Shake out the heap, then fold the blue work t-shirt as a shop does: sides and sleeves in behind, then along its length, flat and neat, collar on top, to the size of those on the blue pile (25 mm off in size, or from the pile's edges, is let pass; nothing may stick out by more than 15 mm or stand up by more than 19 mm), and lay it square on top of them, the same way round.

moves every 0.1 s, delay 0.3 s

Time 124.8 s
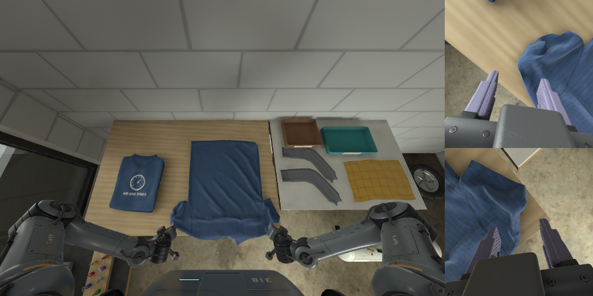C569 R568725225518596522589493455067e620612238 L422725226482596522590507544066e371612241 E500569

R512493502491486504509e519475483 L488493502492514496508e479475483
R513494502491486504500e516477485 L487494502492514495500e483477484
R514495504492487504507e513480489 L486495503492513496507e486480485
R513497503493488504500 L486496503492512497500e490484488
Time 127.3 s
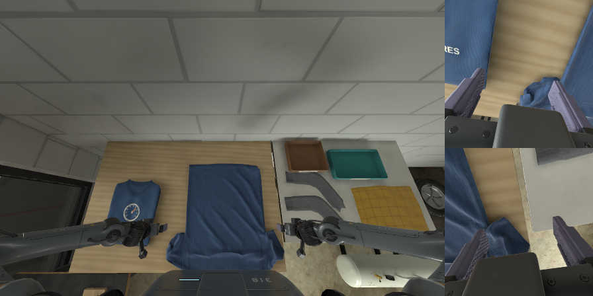C569 R580719227500600500600500499094e634592230 L410719229500600500600500499093e356592231 E500569

B534500500
B524500500
B512500500
hold
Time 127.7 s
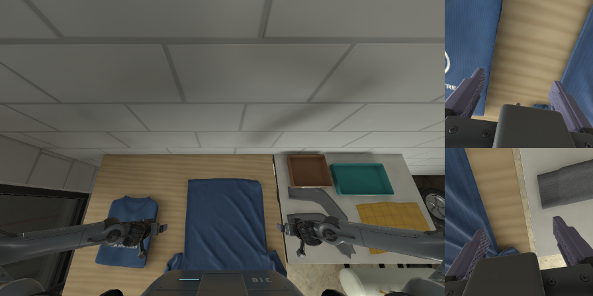C569 R580719228500600500600500499094e634592228 L410719229500600500600500499093e356592229 E500569

hold
hold
hold
hold
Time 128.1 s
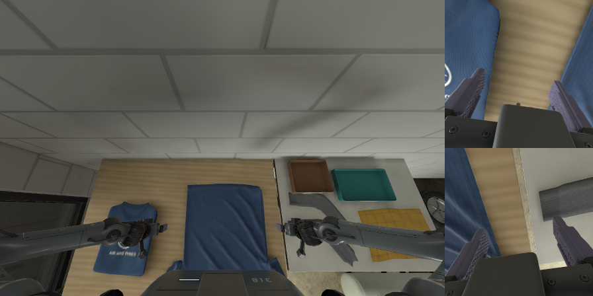C569 R580719227500600500600500499094e634592227 L410719229500600500600500499093e356592228 E500569

R495501508 L506501509
R490502517 L513502519
R484503528 L519503530
R481504532 L523504534
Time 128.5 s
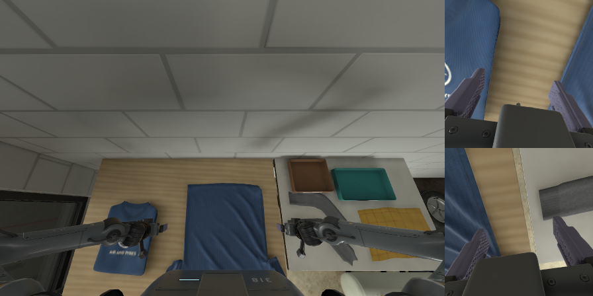C569 R580719228500600500600500499094e634593228 L410719229500600500600500499093e356593229 E500569

R479505535 L525504537
R480505535e482512527 L525505537e521515530
R479504535e481511527 L525505537e522513531
R479504535e480511525 L525504538
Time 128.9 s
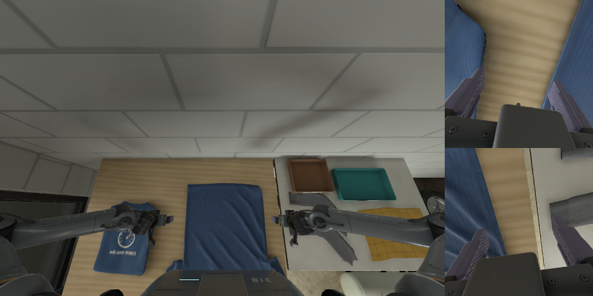C569 R572720240500600500600500499094e629598237 L419720242500600500600500499093e362599239 E500569

R479504534e480510524 L525504537
R480504533500499500500 L524504535
R485503526 L519503527
R490502516 L512502518
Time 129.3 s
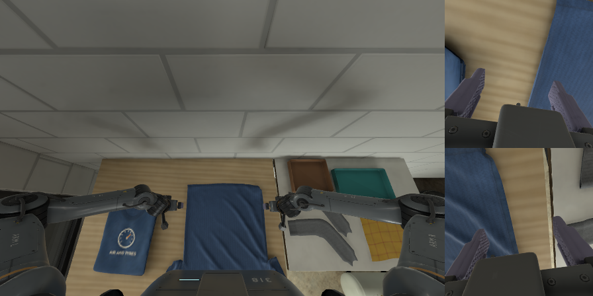C569 R563723255500600500600500499094e620603248 L430723258500600500600500499093e373605251 E500569

R495501507 L505501508
hold
hold
hold
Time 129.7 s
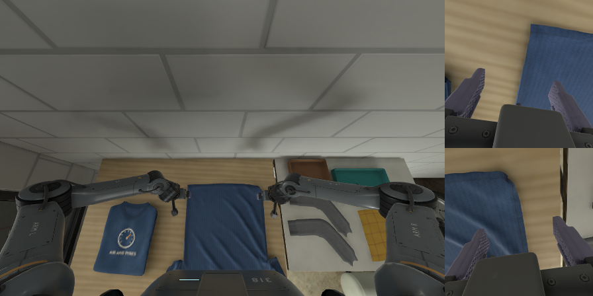C569 R557724265500600500600500499094e615606253 L438724269500600500600500500093e379608257 E500569

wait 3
L500501499
hold
L500500500
hold
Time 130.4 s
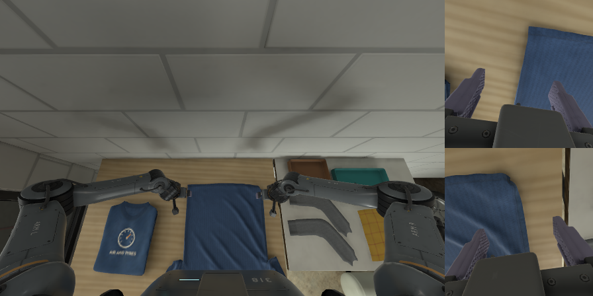C569 R558724266500600500600500499094e615605253 L438724269500600500600500500093e379608256 E500569

hold
R500506502500500500493 L503505501500501500493
R499512504500500500480 L506511503500501500480
R498517504 L508517504
R498521505500500501467 L509521505500500500471
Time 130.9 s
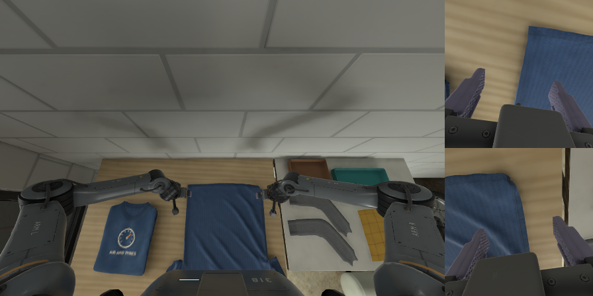C569 R558725266500600500600500499094e614606253 L438725269500600500600500499093e379608257 E500569

R498523505e487511504 L509523504
R498523505500500500476 L508523505500500500489
R497523504 L505523504e517511504
R499523502 L503523503
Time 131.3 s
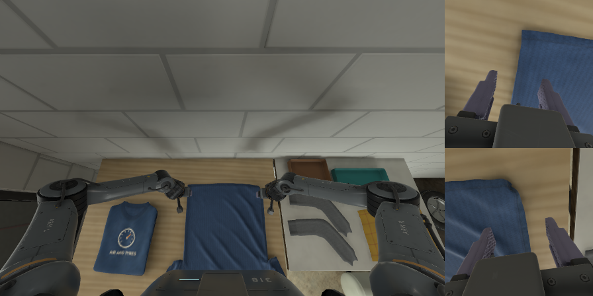C569 R557734268500600500600500499061e610611254 L442734271500600500600500499060e386614258 E500569

R499524502 L502523502
R499523502 L502523501
R499518501 L501518501
R500511501 L501512500
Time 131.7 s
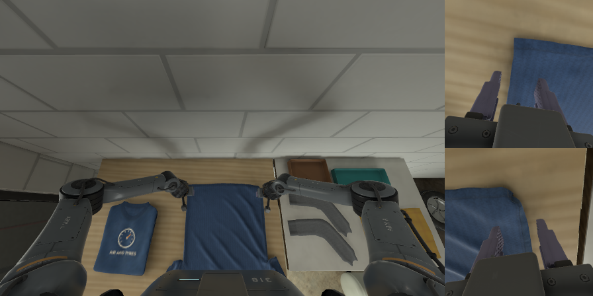C569 R556744269500600500600500499050e603617255 L444744272500600500600500498050e393619259 E500569

R500506500
L500501500
hold
R500499500
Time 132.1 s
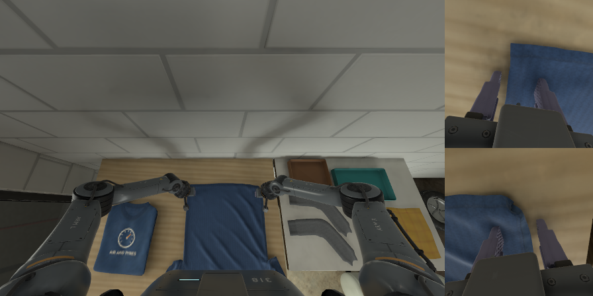C569 R556750270500600500600500499050e600620254 L444750273500600500600500498050e397623258 E500569

hold
R500501500 L500501500
hold
R500502500 L500502500
R500502500
R500502500
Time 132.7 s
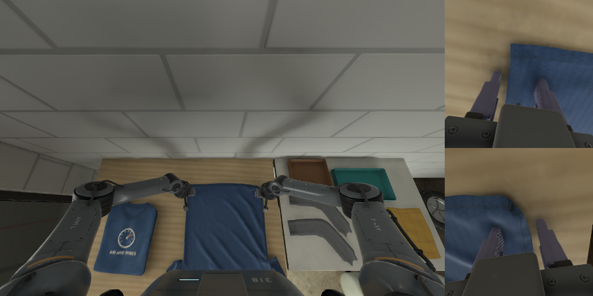C569 R556750270500600500600500499050e600620254 L444750273500600500600500499050e397623258 E500569

L500501500
hold
hold
hold
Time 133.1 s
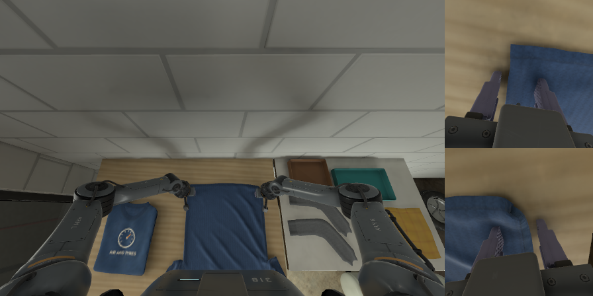C569 R556751270500600500600500499050e599621254 L444751273500600500600500498050e397623258 E500569

R500501500500501500490 L500500500500500500490
R499501500
R499501500500500499480 L501500500500500500480
R498501500 L501500500
R498502500500500500500
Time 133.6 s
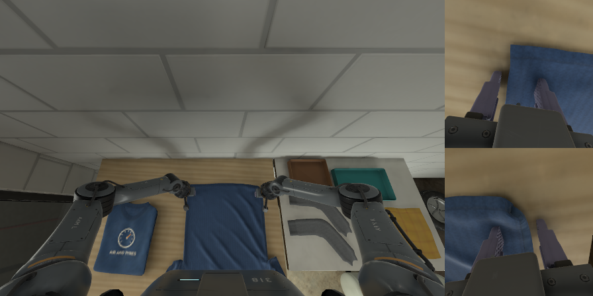C569 R556751270499600500600501499050e600621254 L444751273500600500600500498050e397623258 E500569

L500501500
hold
L500501499
R502501500500500499490 L500501499500500500490
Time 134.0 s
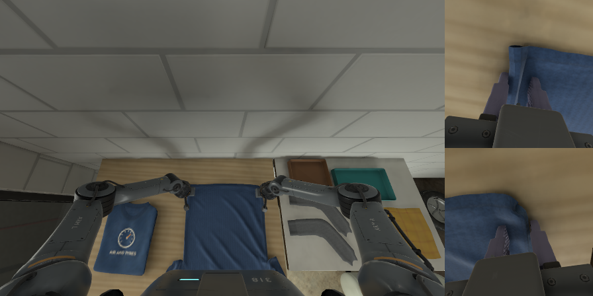C569 R555751270499600500600501499030e599621254 L444751273500600500600500498030e397623258 E500569

R501501500 L501501500
R501502499500500499490 L501502500500500501490
R500502499
L501502499500500500490
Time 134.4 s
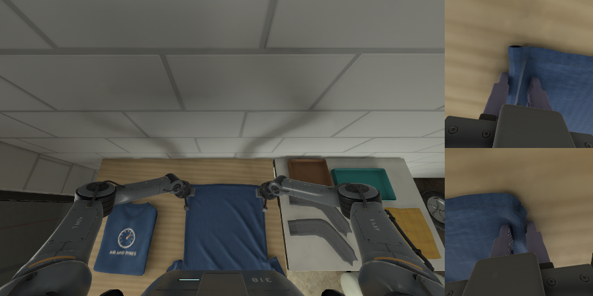C569 R555751270499600500600501499020e599621254 L444751273500600500600500498030e397623258 E500569

L499501499500500500490
hold
R501501499 L499502499
hold
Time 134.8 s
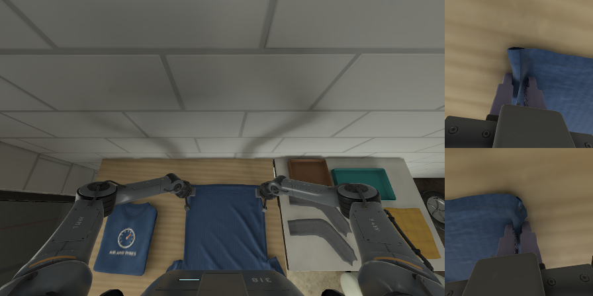C569 R555751270499600500600501499011e599621254 L445751273500600500600500498020e398623258 E500569

R501502499 L498502499
R500502499500500500495 L498502499500500501495
R500502499500500500495 L498502499500500501495
R500502499499500500495 L499502499
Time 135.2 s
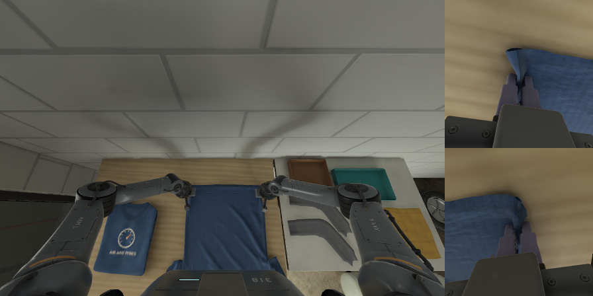C569 R555751270499600500600501499011e599621254 L446751273501600500600499498010e398624257 E500569

R499501499
R500502499500500499500
hold
R500501499
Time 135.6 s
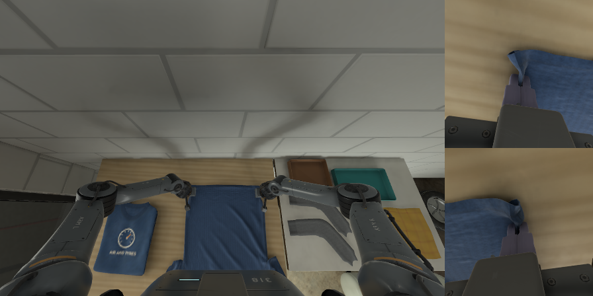C569 R554751270499600499600501499004e599621254 L446751273500600500600500498003e398624258 E500569

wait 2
R501497500501500500500 L499498500
R500493502502500500500 L499493500501499500500
R501488504503500500500 L498487502503499500500
R500484505503500499500 L498483503504500501500
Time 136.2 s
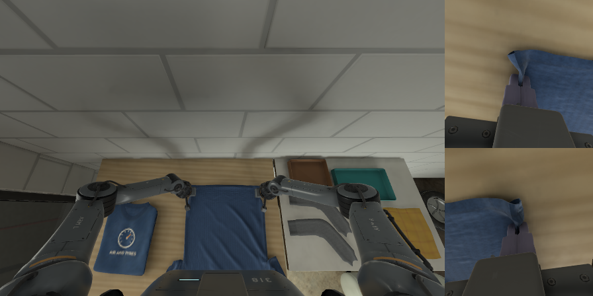C569 R554751270500600500600500499004e599621254 L446751273500600500600500498003e398623258 E500569

R501482504503500499500 L499482503504500501500
R500482504504500500500 L499483504504500500500
R500483505504500500500 L499483504504500500500
R500482506504500499500e510490502 L498482504504500500500e489490502
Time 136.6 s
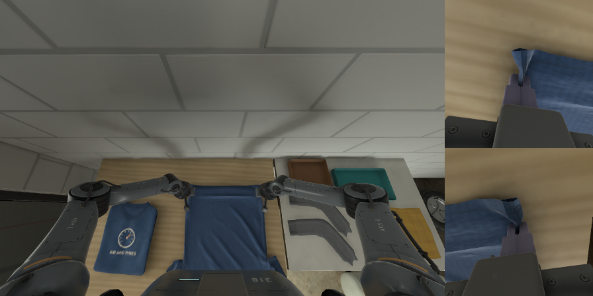C569 R554745271500600504600500499004e604617254 L446745273500600504600500499003e392620257 E500569

R500480506505500500500e510488502 L499480505504500500500e489489503
R500479506505500500500 L498478506504500501500
R501479506504500500500 L499478506504499500500
R500479507504500500500 L498479507505500500500
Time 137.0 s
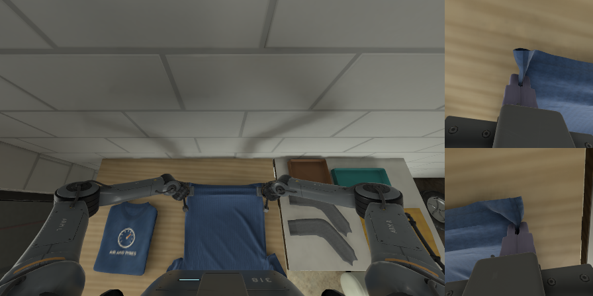C569 R554736274500599511600500499004e609612254 L445736275500599511600500499003e387615258 E500569

R500480507504500499500 L499481507505500500500
R500483506504500499500 L500483507504500500500
R500487507505500500500 L499487508504500501500
R500492509505500500500 L499492509504500501500
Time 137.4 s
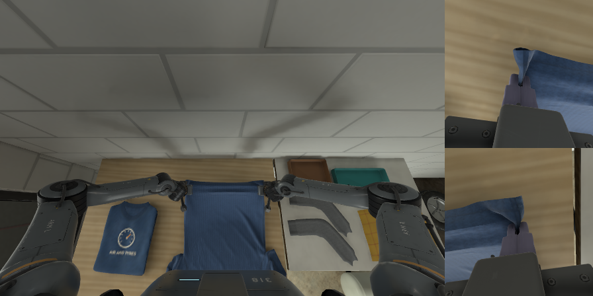C569 R554727276500598518600500499004e613608253 L445727278500598518600500499003e382611257 E500569

R501499510503500500500 L500499510503500500500e501497503
R500504511502500500500 L499504511502500500500e503499505
R500509513 L499509512502500500500e506502504
R501513513501500500500 L499513513
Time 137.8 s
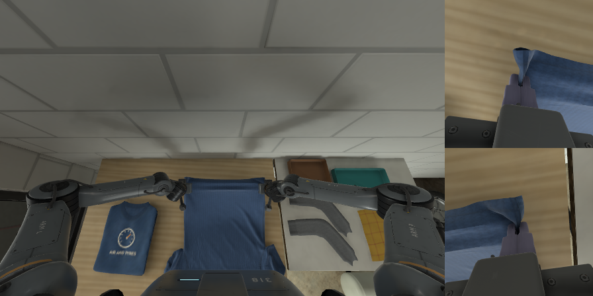C569 R554722280500597524600500499004e615606252 L445722281500597523600500499003e381609257 E500569

R500515514502500500500 L500515514501500500500
R501516514 L500516514502500500500
R501516512e489507507 L500516512
R500515511501501500500e489507506 L499516512
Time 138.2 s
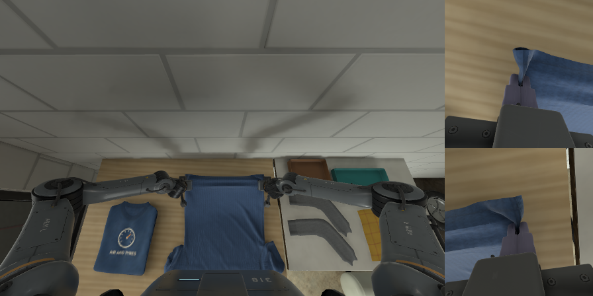C569 R554727285500597526600500499004e612609254 L444727287500597526600500499003e384611259 E500569

R500515511e489508504 L500515511
R501515510e489508503 L499515510
R500515509e488508503 L499515509
R500515509 L499515509
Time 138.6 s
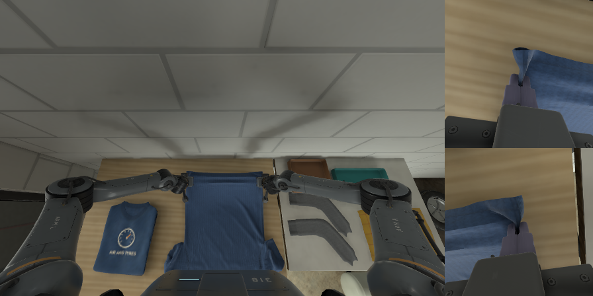C569 R554733291500596527600500499004e607612256 L444734293500596527600500499003e389615260 E500569

R500516509 L499516508
R500516507 L500516507
R501515504498500499500 L500515505498500500500
R501513503495500500500 L500514502496500500500
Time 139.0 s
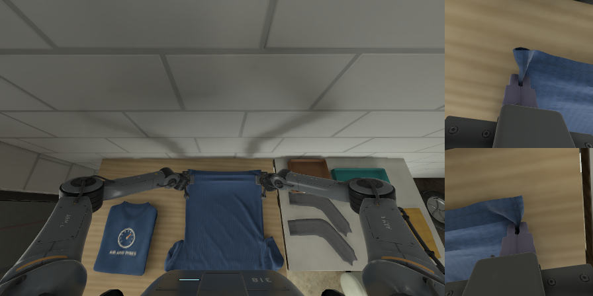C569 R554741295500596527600500499004e601616257 L444741297500596527600500499003e394618260 E500569

R501510502495500500500 L499510502496500500500
R501508501497500500500 L500507501496500501500
R499504500498500500500 L500504500
R500501500 L500501500
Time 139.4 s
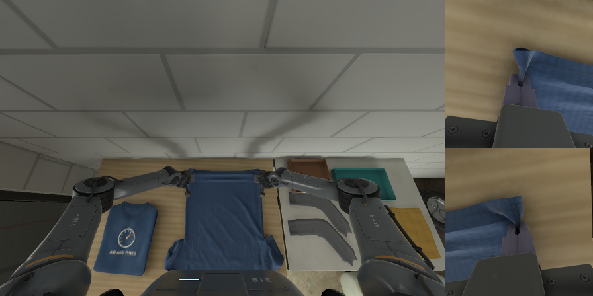C569 R554747297500597523600500499004e596620258 L444747299500597523600500499003e399621261 E500569

hold
hold
hold
hold
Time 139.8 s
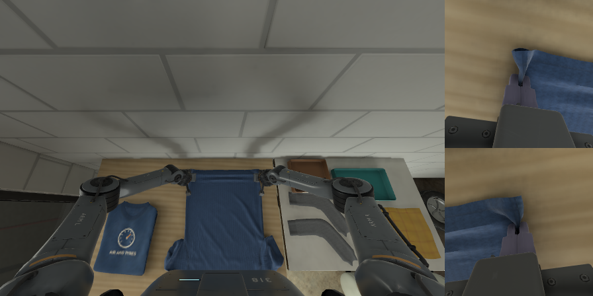C569 R554749297500598520600500499004e595620258 L444749299500598520600501499003e401622261 E500569

hold
R502500498500500500526 L498500498500500500527
R504500496 L497500496e497498501
R505499495 L495499495e495497501
R506497497 L494497497e494496500
R506495499 L494496499
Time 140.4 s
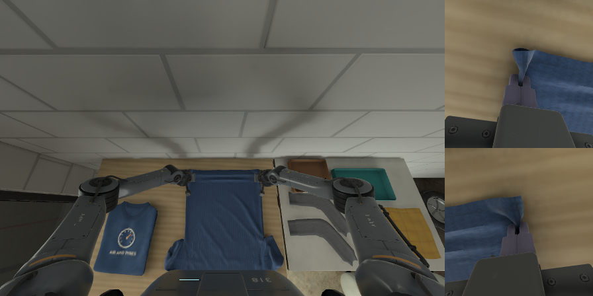C569 R555749296500598521600500499004e596620258 L444749298500598520600500499003e400622261 E500569

R504492500 L497493500
R504481500e513487503 L496481499
R504470498500500500507e520480503 L495470498500500500507
R507471495499500500500 L492470496499500500500
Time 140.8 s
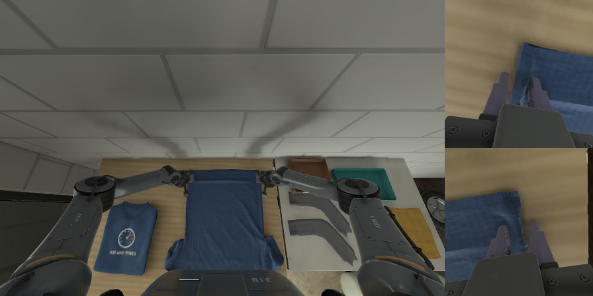C569 R557746295500598521600500499030e599618257 L442747297500598521600501499030e397620261 E500569

R509478490497500500510 L490478490497500500509
R510481486496500499500 L487481486496500500500
R510481485496500500509 L487481485496500499509
R510482483496500500500 L487482482496500499500
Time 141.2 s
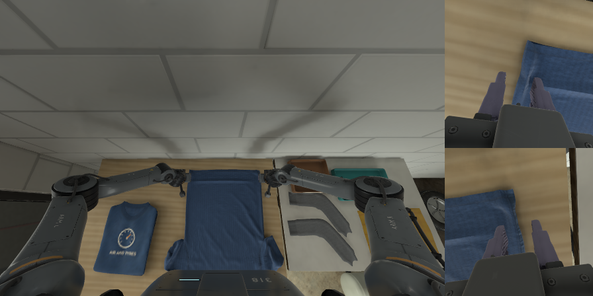C569 R560735293500598519600500499047e608610257 L438735295500598519600501499046e387613261 E500569

R510483480496500500509 L487483479496500500509e482486494
R509484478496500500500 L487484478496500500500
R509485476496500500509e514487492 L487485476496500500509
R509486474496500500500e514486492 L486486473496500500500
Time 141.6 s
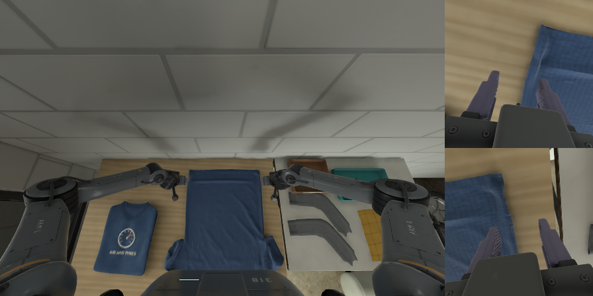C569 R565726285500599513600500499065e615605253 L432726287500599513600500499064e378606257 E500569

R509488472496500500509 L485488471496500500510
R509490470496500500500 L485490469496500500500
R509491467496500500508 L485491467496500500507
R508493468496500500500 L486493468496500500500
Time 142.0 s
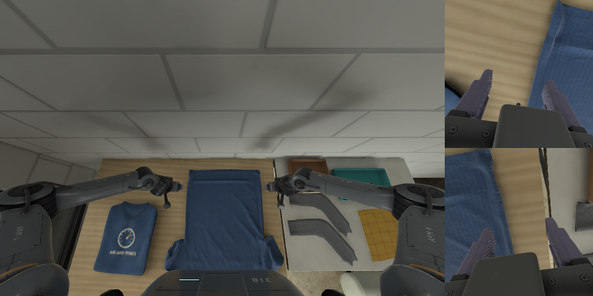C569 R568720274500600507600500499083e622599249 L426720275500600507600500499083e370601252 E500569

R506496471497499499503 L488495470497500500504
R505498477498499499500 L490498476497500500500
R503499483498500500500 L493499483e495495495
R502499492 L497499492
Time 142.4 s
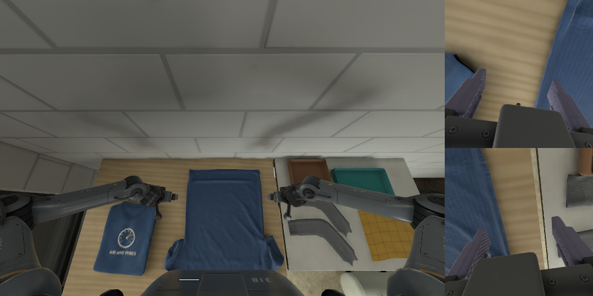C569 R572717260501600502600499500094e627597242 L420717261500600502600500499094e364597244 E500569

hold
hold
hold
B497500500
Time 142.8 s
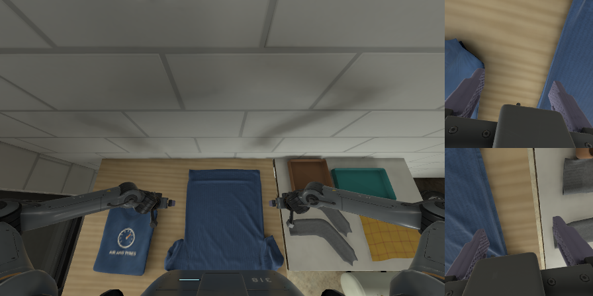C569 R573716255501600500600499500094e628596240 L418716257500600500600500499094e362595242 E500569

B489500500
B478500500
B467500500
B458500500
B449500500
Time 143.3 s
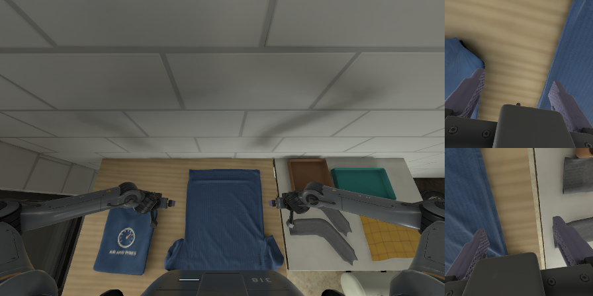C568 R573716256501600500600499500094e628596239 L418716257500600500600500499094e362595241 E500569

B443500500
B438500500
B436500500
B436500500
